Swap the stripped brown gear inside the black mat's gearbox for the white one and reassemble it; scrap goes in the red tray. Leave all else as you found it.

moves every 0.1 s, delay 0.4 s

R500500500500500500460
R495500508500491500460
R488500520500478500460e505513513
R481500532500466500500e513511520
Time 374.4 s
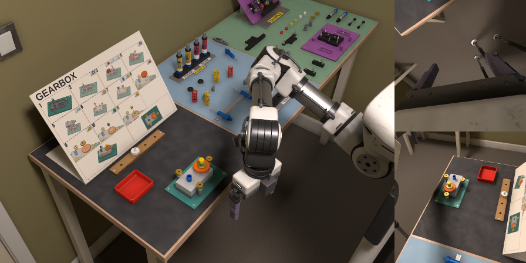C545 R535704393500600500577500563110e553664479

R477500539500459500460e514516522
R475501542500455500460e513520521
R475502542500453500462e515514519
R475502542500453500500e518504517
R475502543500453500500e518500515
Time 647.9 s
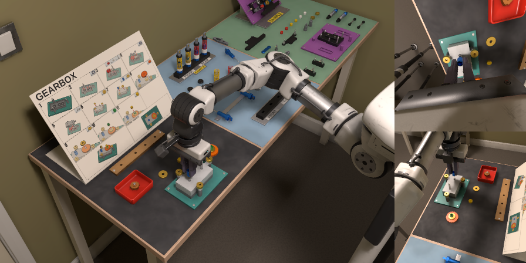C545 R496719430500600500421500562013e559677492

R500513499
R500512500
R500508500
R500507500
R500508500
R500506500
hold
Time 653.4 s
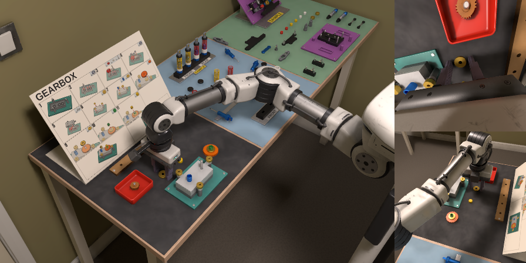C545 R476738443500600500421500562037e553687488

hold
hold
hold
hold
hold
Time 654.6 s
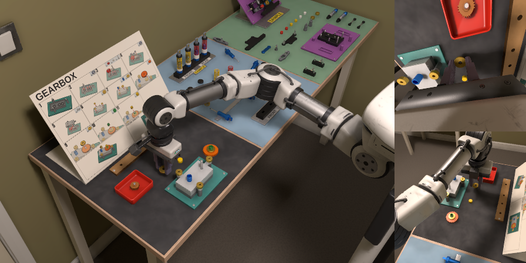C545 R477731443500600500421500562025e554685489

R544488495e530481517
R535499496e526483513
R523506497e516495509
R510507499e507501505
R503503500
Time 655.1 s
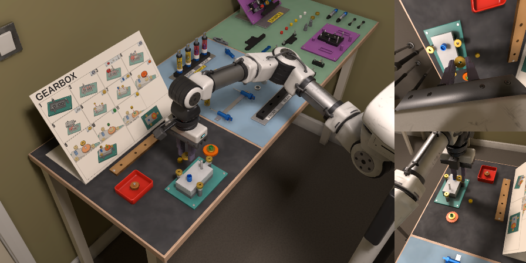C545 R496715442500600500421499562025e564676496

hold
hold
hold
hold
hold
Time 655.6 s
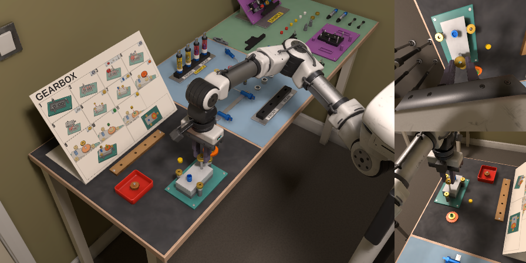C545 R505717441500600500421500562025e572671500

R499503500
R499505500
R500505500
R500504500
R500505500
R500505500
R500503500
R500501500
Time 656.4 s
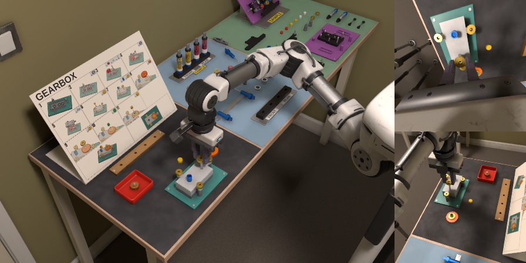C545 R505718441500600500421500562025e571672500

hold
hold
R500506500
R500512500
R500516500
R500516500
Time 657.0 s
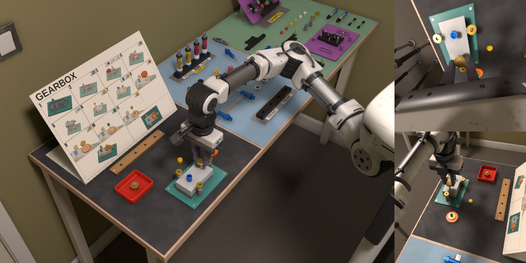C545 R505720441500600500421500562025e571673500

R500511500
R500506500
hold
R500501500
hold
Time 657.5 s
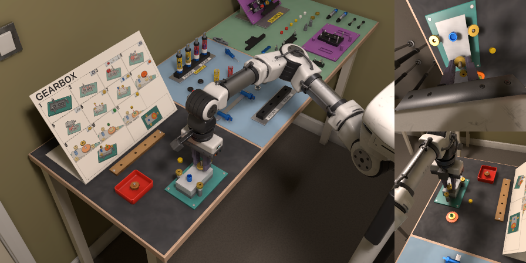C545 R505726441501600500421500562025e571677501

hold
R500501500500500500513
hold
hold
hold
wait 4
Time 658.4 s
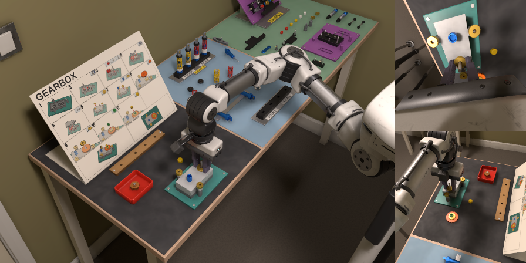C545 R505728441500600500421500562027e571678501

R502489506500500500519e505493501
R505479515e512488504
R509482530e523493511
R513493543e531501516
R515507549e535509518
R515517546e533512516
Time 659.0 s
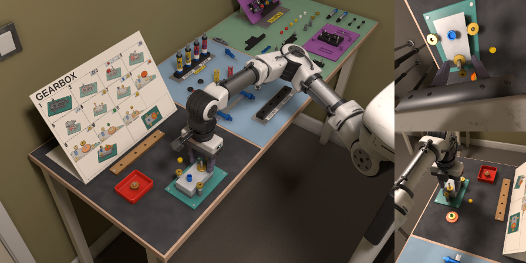C545 R505725443500600500421500562057e572677501

R511524532
R506525518
R502517507
R500506502
hold
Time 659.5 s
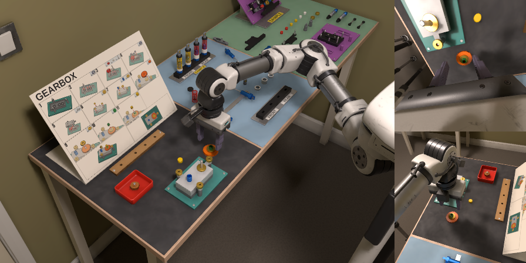C545 R512726465500600500421500562057e587678510

hold
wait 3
R500506500
R500512500
R500514500
R500513500
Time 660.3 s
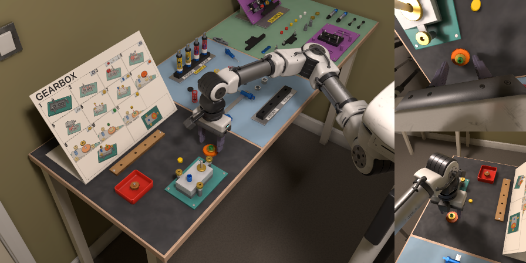C545 R512732468500600500421500562057e591682511

R500509500
R500505500
hold
hold
R500500500500500500473
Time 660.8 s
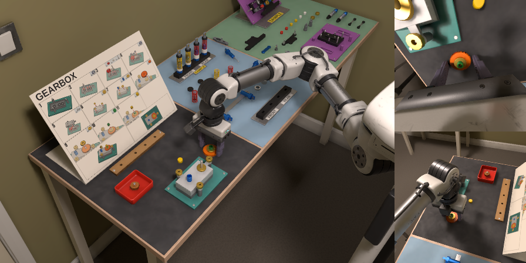C545 R512738468500600500421500562057e591685512

hold
hold
hold
hold
hold
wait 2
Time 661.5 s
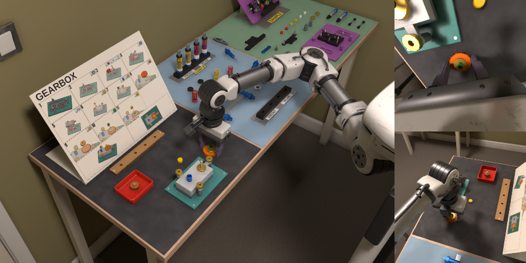C545 R512739468500600500421500562043e591686512

R499488498
R498475494e495483496
R496466485
R493464476
R490468469
R489473464
R488478461e473483483
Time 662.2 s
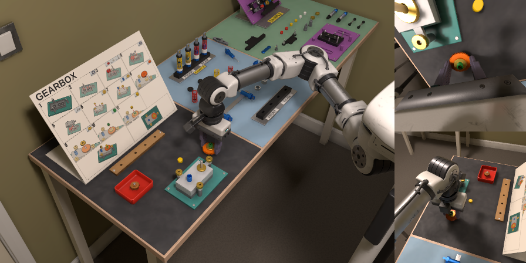C545 R512734466500600500421500562042e590683511

R488484462e473485482
R490494471e479493486
R494502482e487499492
R498504492
hold
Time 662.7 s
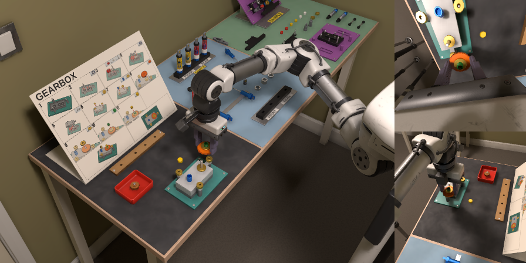C545 R507718450500600500421500562042e578673504

R500501500
hold
hold
hold
hold
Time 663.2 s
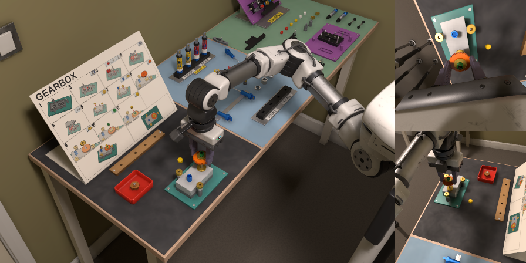C545 R505717441500600500421500562042e571672500

R500502500
R500504501
R500505501
R500505500
R500505500
R500505500
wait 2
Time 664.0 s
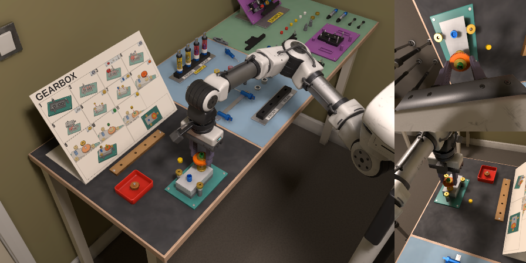C545 R505718441500600500421500562042e571672500

hold
R500503500
R500506500
R500508500
R500508500
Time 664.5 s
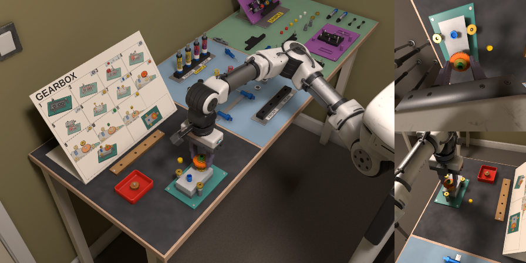C545 R505720441500600500421500562042e571674500

R500509500
R500509500
R500507500
R500504500
R500502500
